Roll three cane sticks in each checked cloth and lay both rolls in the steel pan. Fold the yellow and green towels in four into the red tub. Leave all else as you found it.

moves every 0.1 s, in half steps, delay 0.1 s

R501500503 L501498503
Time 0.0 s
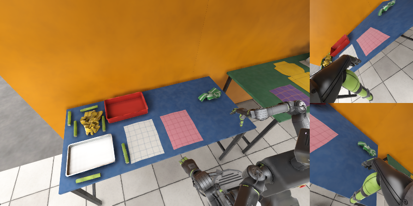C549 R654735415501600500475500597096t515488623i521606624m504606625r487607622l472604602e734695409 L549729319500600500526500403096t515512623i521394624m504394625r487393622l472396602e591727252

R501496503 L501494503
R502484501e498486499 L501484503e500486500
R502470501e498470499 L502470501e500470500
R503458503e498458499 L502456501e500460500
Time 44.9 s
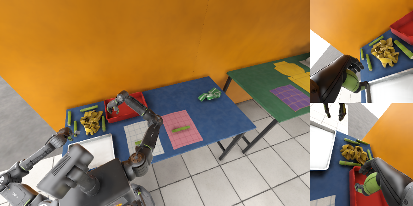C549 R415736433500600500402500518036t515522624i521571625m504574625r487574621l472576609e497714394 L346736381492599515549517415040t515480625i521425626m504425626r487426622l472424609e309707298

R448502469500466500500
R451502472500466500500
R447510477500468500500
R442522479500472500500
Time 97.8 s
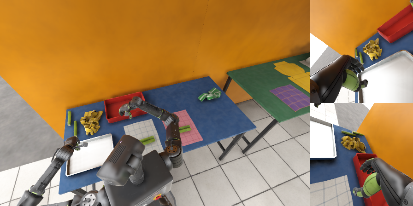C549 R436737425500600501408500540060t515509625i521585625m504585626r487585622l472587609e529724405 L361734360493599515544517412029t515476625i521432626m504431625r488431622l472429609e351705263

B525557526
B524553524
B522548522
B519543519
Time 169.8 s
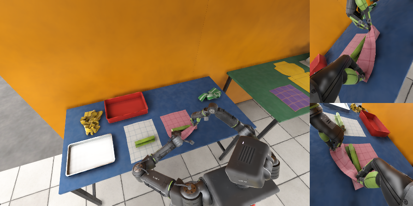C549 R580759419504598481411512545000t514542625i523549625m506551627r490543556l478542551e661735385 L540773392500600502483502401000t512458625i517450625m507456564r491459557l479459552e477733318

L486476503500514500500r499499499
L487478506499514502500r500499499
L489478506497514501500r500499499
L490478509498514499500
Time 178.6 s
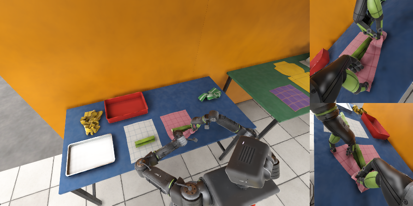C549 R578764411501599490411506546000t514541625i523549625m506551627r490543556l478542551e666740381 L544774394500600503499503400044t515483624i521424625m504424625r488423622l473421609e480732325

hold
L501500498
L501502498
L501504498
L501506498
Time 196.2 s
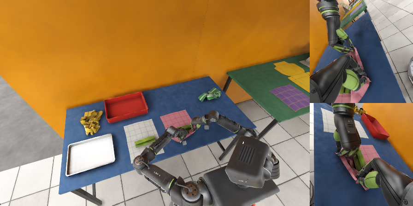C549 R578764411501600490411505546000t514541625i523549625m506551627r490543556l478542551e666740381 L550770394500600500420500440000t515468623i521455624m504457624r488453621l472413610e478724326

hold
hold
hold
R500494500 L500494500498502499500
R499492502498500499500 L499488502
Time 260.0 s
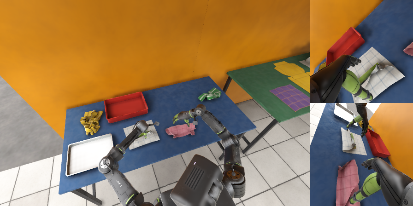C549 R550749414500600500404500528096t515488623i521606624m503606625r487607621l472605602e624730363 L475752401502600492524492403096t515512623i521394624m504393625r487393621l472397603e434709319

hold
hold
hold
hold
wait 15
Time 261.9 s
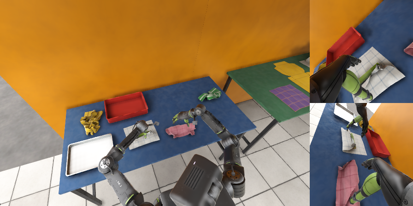C549 R550749414500600500404500528096t515488623i521606624m503606625r487607621l472605602e624730363 L475752401502600492524491403096t515512623i521394624m504393625r487393621l472397603e434709319

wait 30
L499502497500498500500
L496522494494492498500
L495544492491486496500
L494554493488484498500
L496558494490488498500
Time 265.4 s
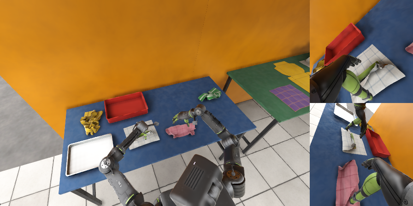C549 R550749414500600500404500528096t515488623i521606624m503606625r487607621l472605602e624730363 L474757400504599488529488405096t515512623i521394624m504393625r487393621l472397603e435712319

L500556496496494499500
L500552496
L500530496
L501508498500500500500
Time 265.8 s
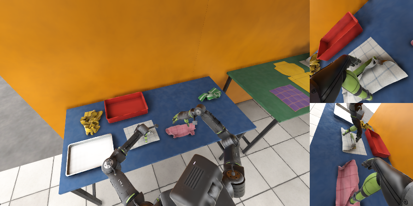C549 R550749414500600500404500528096t515488623i521606624m503606625r487607621l472605602e624730363 L474769399506599484534483408096t515512623i521394624m504393625r487393621l472397603e437718320

hold
hold
L500498494
L501498492
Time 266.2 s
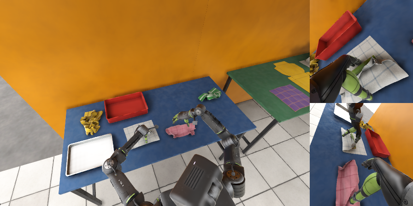C549 R550749414500600500404500528096t515488623i521606624m503606625r487607621l472605602e624730363 L474771399506599484534483408096t515512623i521394624m504393625r487393621l472397603e437718320

L502498490
L503498486
L504498484
L503498486
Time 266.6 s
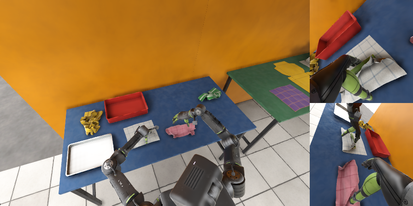C549 R550749414500600500404500528096t515488623i521606624m503606625r487607621l472605602e624730363 L475771397506599484534483408096t515512623i521394624m504393625r487393621l472397603e436719319

L505496487e496494499
L505498487
L506498485
L506498485498500499500
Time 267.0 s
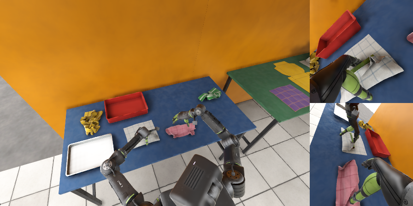C549 R550749414500600500404500528096t515488623i521606624m503606625r487607621l472605602e624730363 L475771395506599484534483408096t515512623i521394624m504393625r487393621l472397603e435718318

L503498486
L503498486
L503498486
L504498489
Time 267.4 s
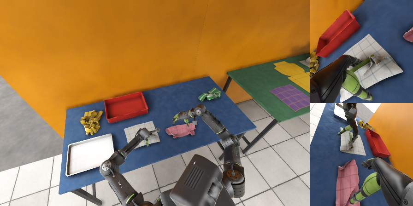C549 R550749414500600500404500528096t515488623i521606624m503606625r487607621l472605602e624730363 L477771392506598483534482408096t515512623i521394624m504393625r487393621l472397603e434718317

L504498491
Lm500501500
L500498496
hold
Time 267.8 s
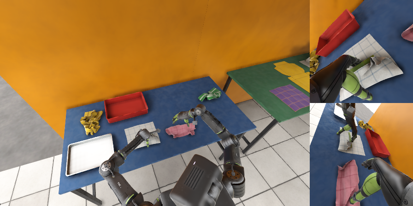C549 R550749414500600500404500528096t515488623i521606624m503606625r487607621l472605602e624730363 L477771391506598483534482408096t515512623i521394624m504393625r487393621l472397603e433718317

Li500501500
hold
hold
hold
Li500501501
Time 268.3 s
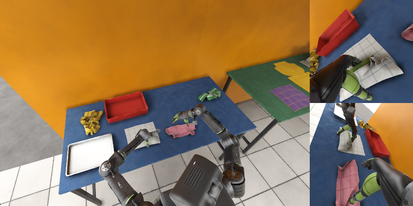C549 R550749414500600500404500528096t515488623i521606624m503606625r487607621l472605602e624730363 L477771391506598483534482408096t515512623i521394624m504393625r487393621l472397603e433718316

hold
hold
Li500501500m501501501
hold
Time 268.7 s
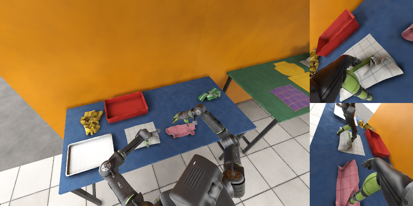C549 R550749414500600500404500528096t515488623i521606624m503606625r487607621l472605602e624730363 L477771391506598483534482408096t515512623i521394624m504393625r487393621l472397603e433718316

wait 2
Lm500501500
hold
Lm499501500
Li500501500
Li500503501
Li500504501
Li500506502
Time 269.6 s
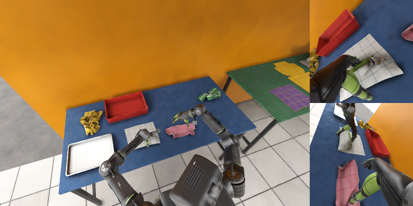C549 R550749414500600500404500528096t515488623i521606624m503606625r487607621l472605602e624730363 L477771391506598483534482408096t515512623i521395624m504394626r487393621l472397603e433718316

Li500506502
Li499507502
Lm500499499
hold
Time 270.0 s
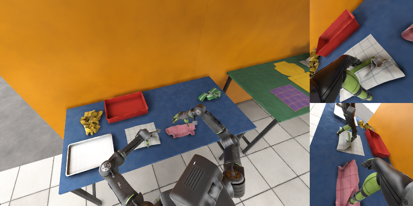C549 R550749414500600500404500528096t515488623i521606624m503606625r487607621l472605602e624730363 L477771391506598483534482408096t515512623i521401626m504394626r487393621l472397603e433718317

hold
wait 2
Li500502500
hold
hold
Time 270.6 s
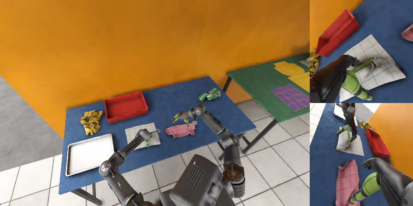C549 R550749414500600500404500528096t515488623i521606624m503606625r487607621l472605602e624730363 L477771391506598483534482408096t515512623i520402626m504393625r487393621l472397603e433718316

Li500504501
hold
Li500504501
hold
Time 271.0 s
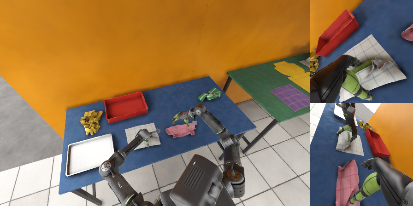C549 R550749414500600500404500528096t515488623i521606624m503606625r487607621l472605602e624730363 L477771391506598483534482408096t515512623i521404626m504393625r487393621l472397603e433718316

hold
Li500501500
hold
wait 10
R491498495t500502501i500497501m501497500r500497500l500498501 L500482500502502501500t500496501i500501501m500504500r500503500l500502501
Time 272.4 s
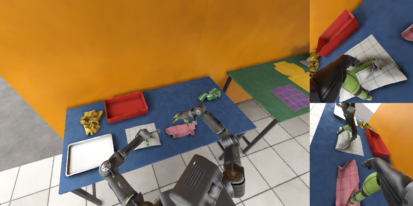C549 R550749414500600500404500528096t515488623i521606624m503606625r487607621l472605602e624730363 L477771391506598483534482408096t515512623i521405626m504393625r487393621l472397603e433718316

R481498493500498500500t500512501i500485501m501487500r500488500l500491505 L499462502504504501500t500489502i500497500m500513501r500512500l500510505
R470496488500496500500r500488500 L499444504508508501500i500496499m500513501r500512500
R462498487500494500500t500513501i500494500m500488500r500489500 L497438503510512502500i500494498m500511500r500512500l500505502
R458498486500494500500i500498500l501497502 L493450502508522501500t500496500r500505500l500502501
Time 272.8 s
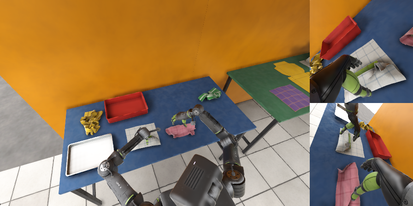C549 R544749412500600500403500525078t515499625i521592625m504594625r487594621l472596607e620731365 L477760392504599488529487405083t515502625i521401626m504406626r487405621l472407608e432714316

R460498487500494500500t500500501i500496501m500499501r500497500l501497501 L492468499506530500500t500497500m500503500r500503500
R460498487500494500500t500493498i500497500m500499500 L486476497506534500500t500497500e480488479
R458498486500494500500t500499499i500499500 L483478495506534500500t500497500i500504501m500502500e479490477
R458496486502494501500t500499499 L478480496507534498500t500488501i500509502m500504500e478490474
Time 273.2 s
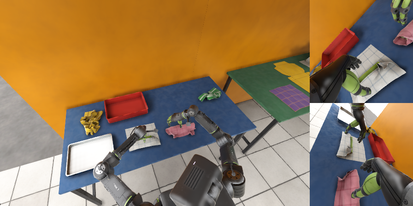C549 R536750410500600500402500522077t515499625i521589626m504591625r487592621l473593607e615731366 L474755392501600492508492401080t515499625i521398625m504409625r487408621l472407608e429712313

R460496487502494501500t500501499 L476484495505534498500t500499500i500506500m500499500
R460498487500494500500t500503499 L474484494504532500500m500499500
R460498487500494500500t500508501i500496500m500498500 L475486492506532500500i500500499
R460498487500494500500t500503500i500501500m499500500 L473490492506534500500i500503500
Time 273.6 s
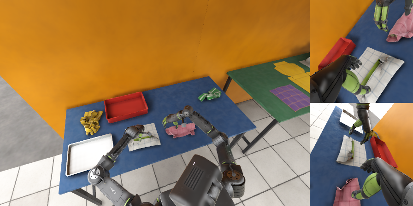C549 R527749408500600500401500517074t515501624i521590626m504591625r487592621l473593608e609731368 L469752392500600496483496402073t515496625i521406626m504410625r487408621l472407608e424711307

R460498487500494500500i500501500l500499501 L475492492506534500500t500493500m500502500
R462498487500494500500m500501500 L477494493504534500500t501484500i500508501m500504500
R462498487500494500500l500499500 L479496494503534499500t500499500i501500500m500501500
R460498487499492502500 L480496496503534499500t500506500i500500499m500498500
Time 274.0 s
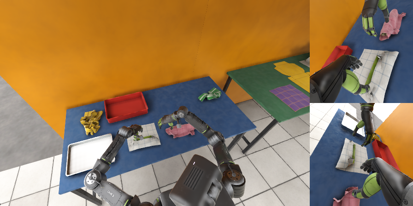C549 R519749405501600500401501513072t515503625i521590626m504590625r487592621l473592608e602730369 L463751390500600499458500409061t515487625i521411626m504412625r487408621l472407608e421711302

R462500487501490503500 L480498496502534501500i500498499
R462502487502490501500l499503499 L481500495500534500500
R462504487500490500500 L483500493499534502500
R462504487500490500500 L483500495499534502500
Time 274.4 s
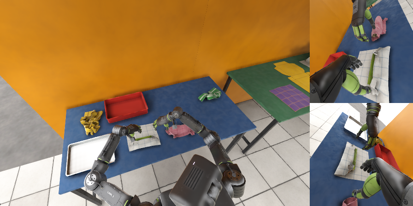C549 R510750403500600500400500505072t515503624i521590626m504590625r487592621l473590609e594730370 L459751390501600500437501423072t515496625i521409625m504409625r487408621l472407608e421713301

R462504487500490500500 L484500496500534500500
R462506487500490500500 L483504495500534500500
R464506488500490500500 L483504495501534503500
R468506490502492501500 L487504495501530503500
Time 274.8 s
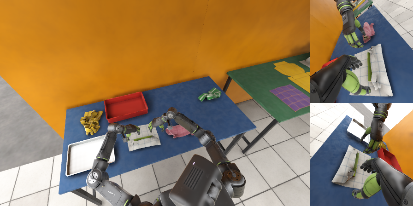C549 R500752401501600500400501497072t515503624i521590626m504590625r487592621l473591609e584729370 L454752389500600500417501444072t515496625i521409625m504409625r487408621l472407608e423714305

R474504490501494503500 L489504496500524500500
R481502493499494502500 L493504495500520500500
R487500495500496500500 L495502496499514502500
hold
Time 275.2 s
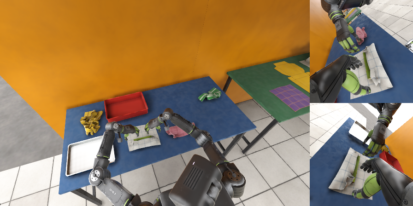C549 R495753399500600500400500493072t515503624i521590626m504590625r487592621l473591609e580729369 L452753388501600501410501457072t515496625i521409625m504409625r487408621l472407608e425715307

R501498498 L501498498500502500500
hold
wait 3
R505498498 L504496500
hold
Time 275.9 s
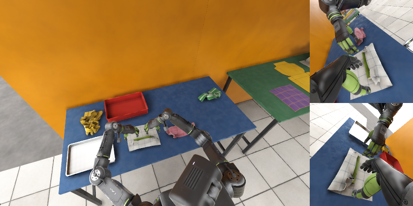C549 R494753399500600500400500492072t515503624i521590626m504590625r487592621l473591609e580728369 L452753388501600500409501459072t515496625i521409625m504409625r487408621l472407608e425715308

R504498500 L504496500
hold
L503498499
hold
R506496500 L505498498500496500500
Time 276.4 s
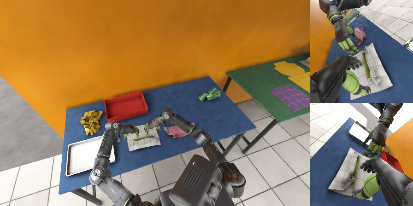C549 R495753399500600500400500492072t515503624i521590626m504590625r487592621l473591609e580728369 L452753388501600500409501459072t515496625i521409625m504409625r487408621l472407608e425714308

R514496503499500502500 L508496497503490499500e492496488
R523496507500502504500 L511494494503480497500
R531496508 L516492491504472495500
R535494509500502504500 L519494490507470494500
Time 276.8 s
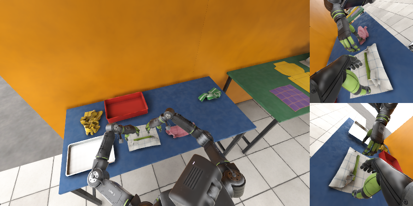C549 R499753401498600500400498493072t515503624i521590626m504590625r487592621l473591609e584729369 L454753388502600502416503446072t515496625i521409625m504409625r487408621l472407608e422714303

R536494512499504504500 L519494490507468494500
R535496514499504504500 L521496491507466494500
R535496514500502504500 L521498491507468494500
R537496515500502504500 L521496489507468494500
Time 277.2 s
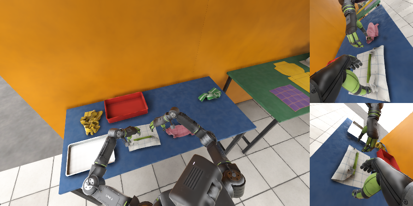C549 R506752404495600500400495496072t515503624i521590626m504590625r487592621l473591609e590731369 L458752386505600508431510428072t515496625i521409625m504409625r487408621l472407608e418716295

R536496512500504504500 L523496490505468493500
R536496512500504504500 L523498490505468493500
R535498514499502504500 L521498489507468494500e491494479
R535498514499502504500 L523498490508468495500
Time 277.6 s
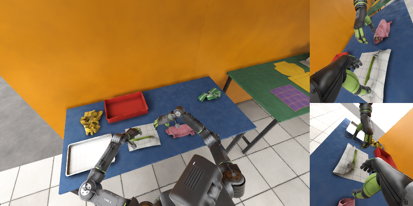C549 R513752407492600500400492498072t515503624i521590626m504590625r487592621l473591609e596732369 L462752384507599514452516414072t515496625i521409625m504409625r487408621l472407608e416715289

R535498514500504504500 L523498490510468495500
R536498512500504504500 L526500489512470496500
R538500513500504506500 L526500489513470499500
R535500514500502506500 L526504489513470499500
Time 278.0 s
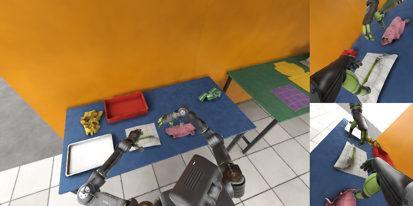C549 R520752410489599500401489500072t515503624i521590626m504590625r487592621l473591609e601733368 L466752383505597523470523407072t515496625i521409625m504409625r487408621l472407608e415716287

R535500514500502504500e527500496 L526504489514468497500
R535500514500504504500e529498496 L526504489514468497500
R535500514500504506500 L526506489515470499500
R535500514500504506500 L528508489515470499500
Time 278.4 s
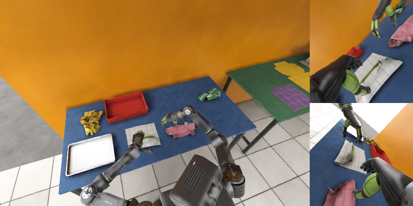C549 R528752413484599500401484503072t515503624i521590626m504590625r487592621l473591609e609734366 L472754381498594535495535406072t515496625i521409625m504409625r487408621l472407608e417725288

R535502514500504504500 L527508491515468499500e524540527
R532502512500502504500 L525508490513472499500
R528502511500502504500 L521506491511476498500
R522500509500502504500 L516506491509480499500
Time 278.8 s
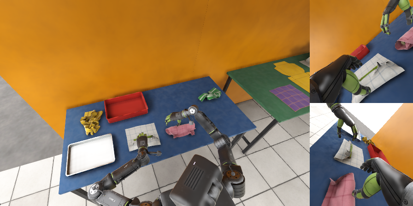C549 R534753416481598501402481505072t515503624i521590626m504590625r487592621l473591609e612735365 L477756380492590542513543411072t515496625i521409625m504409625r487408621l472407608e421731292

R516498504 L513504494506486500500
R508498501 L508502497504490500500
R504498500 L503500497
hold
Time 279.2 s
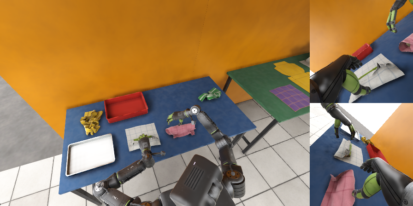C549 R537753417479598501402479505072t515503624i521590626m504590625r487592621l473591609e614736364 L479757379488588545523547415072t515496625i521409625m504409625r487408621l472407608e426737295

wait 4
R499498497 L498498499
R497498497
hold
hold
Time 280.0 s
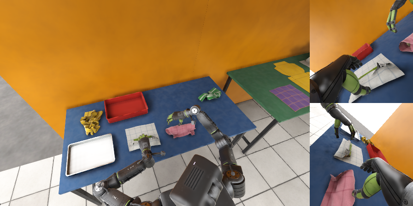C549 R537753417479598501402479505072t515503624i521590626m504590625r487592621l473591609e614736364 L479757379488588545522547415072t515496625i521409625m504409625r487408621l472407608e426737295

hold
Lt505498500i500497500m500499500
Lt531481499i501484497m500489501r500497500l500499500
Lt553455487i503471491m500469497r499485499l498495498
Lt552432468i505459479m500455489r497465491l493483490
Lt520422454i505465478m501455481r496459483l490475483
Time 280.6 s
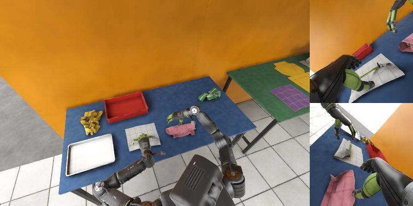C549 R536753417479598501402479505072t515503624i521590626m504590625r487592621l473591609e614736364 L479757379488588545522547415070t544481624i522395623m504397626r487404622l472407608e426737295

Lt491438459i503478483m501467480r497469483l490476481
Lt481463475i501489490m501484488r498485489l494485486
Lt488486491i500495494m500492492r499491492
Lt493496499r499494494l499497496
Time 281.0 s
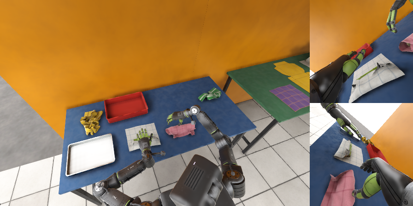C549 R536753417479598501402479505072t515503624i521590626m504590625r487592621l473591609e614736364 L479757379488588545522547415030t560398574i526359599m505349605r483362604l462382591e426737295

L499504497r499495495l499497496
L500516500502500501500t497499500r499497497
L501534503l499498498
L500550504503502499500r500499499l499496495
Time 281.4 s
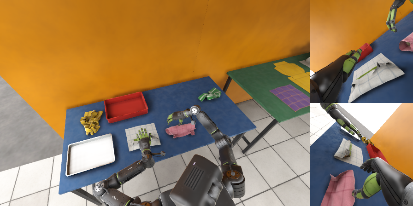C549 R536753417479598501402479505072t515503624i521590626m504590625r487592621l473591609e614736364 L479760379488588546522548415030t555396575i526357597m504347602r482356598l461381590e426739294

L500556504504502500500e505518487
L500558504506500502500
L500554504504500501500
L500548504503500499500
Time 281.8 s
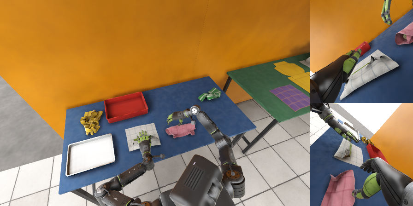C549 R536753417479598501402479505072t515503624i521590626m504590625r487592621l473591609e614736364 L478771381487587548521550416029t555396574i526357597m504347602r482355597l461379588e427742291

L500536504503500499500
L501526503
L500514500502500501500
L501506498
